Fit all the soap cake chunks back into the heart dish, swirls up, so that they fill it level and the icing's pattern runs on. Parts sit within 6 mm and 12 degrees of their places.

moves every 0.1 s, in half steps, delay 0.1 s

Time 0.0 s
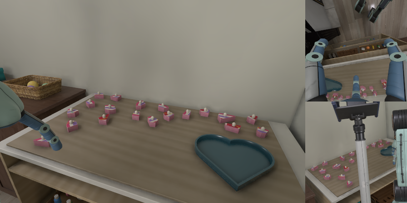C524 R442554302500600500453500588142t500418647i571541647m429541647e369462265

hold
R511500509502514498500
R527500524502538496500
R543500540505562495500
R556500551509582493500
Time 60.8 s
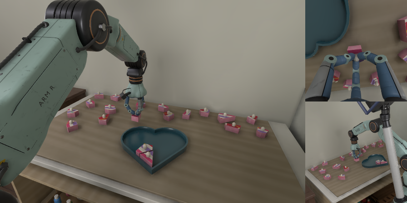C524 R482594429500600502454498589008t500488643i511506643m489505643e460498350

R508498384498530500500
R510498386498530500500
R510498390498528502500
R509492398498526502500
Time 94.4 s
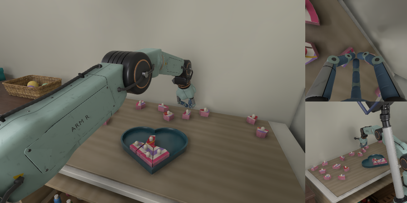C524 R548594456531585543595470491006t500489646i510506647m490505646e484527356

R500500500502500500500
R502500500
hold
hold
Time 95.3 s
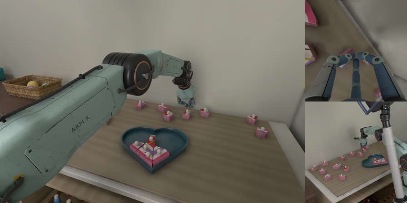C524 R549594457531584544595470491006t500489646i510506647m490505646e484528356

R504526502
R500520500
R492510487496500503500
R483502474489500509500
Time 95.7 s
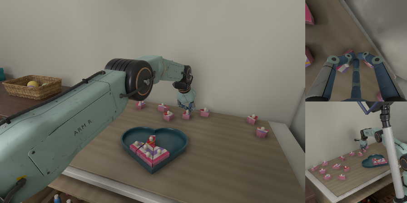C524 R549600457531585543595470491005t500490646i510506647m490505646e485531357

R475502459480500514500
R466502447473500519500t500498501
R461502439471500525500
R462502437469500524500t500497502
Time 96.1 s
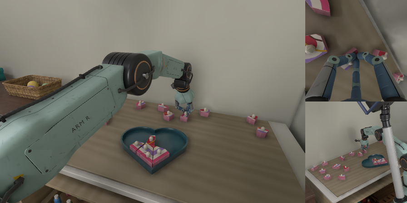C524 R544600449523592532597478494005t500491646i510506647m491506646e484527356

R462502437469500522500m500500501
R465502441471500519500t500497502
R472502452476502515500
R478500465482502512500t500492501i505503500m495503500
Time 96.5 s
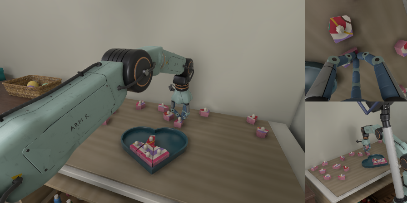C524 R535600435508599511600492498006t500489647i510506647m490506647e484525355

R490486483t500487500i508505500m492505500
R499474494496500501500t500487500
R495474491496500501500t500495499
R488484484496500503500t500501499i502501500m498501500
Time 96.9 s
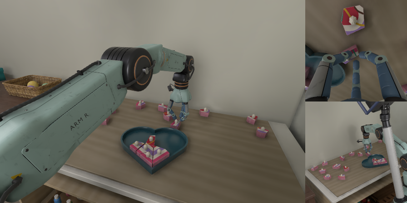C524 R533597430503600503600497497023t500477647i516509647m484509647e484524355

R490490487t500504500
R497496492498500502500t500503500
R500498498
R500500500
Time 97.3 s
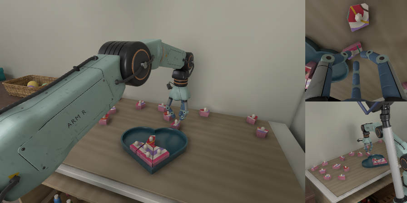C524 R531595427502600501600498498025t500479647i517510647m482510647e484521354

hold
hold
R492500497
R485500492500502502500
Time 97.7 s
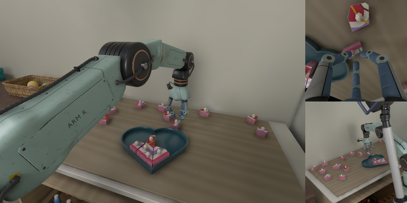C524 R531595427502600501600498498025t500479647i517510647m482510647e484521354

R487500492
hold
hold
hold
hold
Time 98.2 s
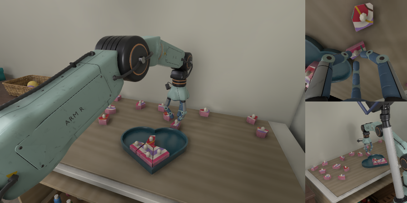C524 R529595426501600501600499497025t500479647i517510647m482510647e483518353

R500518500
R500532500t500501499i499499499m501499499
R500532500t500505498i495496497m506496497
R500522500t500501500i500499500m501499500
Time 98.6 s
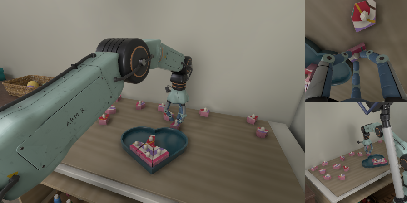C524 R529599426501600500600499497023t500480646i517510646m483510646e483519353

Rt500504499i495497498m505497498
R500506500t500507497i490495495m510495495
Rt500511495i485492492m514492492
Rt500516492i480489487m520488487
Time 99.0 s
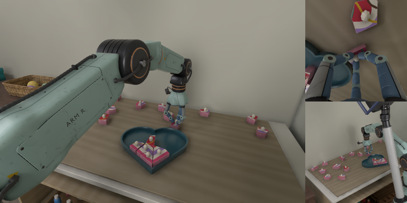C524 R529601426501600501600499497010t500487644i512506644m489506644e483520354

Rt500516491i477488484m522487484
Rm522488484
Rm522488484
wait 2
R500478500
R500456496500494500500
R496456481500468500500
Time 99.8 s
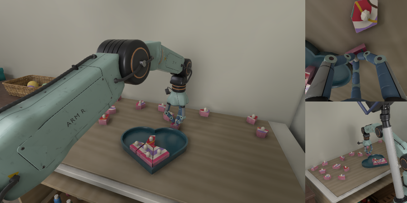C524 R529600426501600500600499497008t500488643i511505643m489506644e483519353

R494474467500442500500
R493488461500430500500
R493496461500426500500
R491500461500424500500
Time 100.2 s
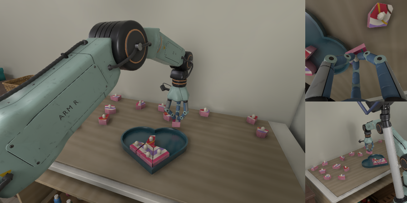C524 R528593420501600501594499533008t500488643i511505643m489506644e481509349

R491500459498424500500
R493498459498426500500
R493498459500426500500
R493500459500426500500
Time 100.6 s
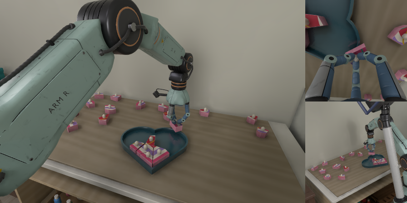C524 R526593410501600501555499583008t500488643i511505643m489506644e478498342

R491500461498426500500
R491500461498426500500
R493500459498426502500
R493498459500426500500
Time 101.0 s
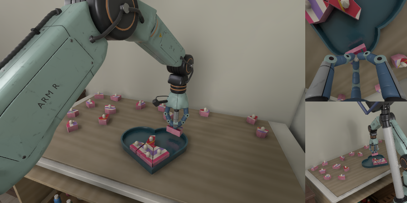C524 R524593402501600501509499600008t500488643i511505643m489506644e477493338

R491498459500424500500
R491492461498426500500
R493488459498424500500
R493488459500424500500
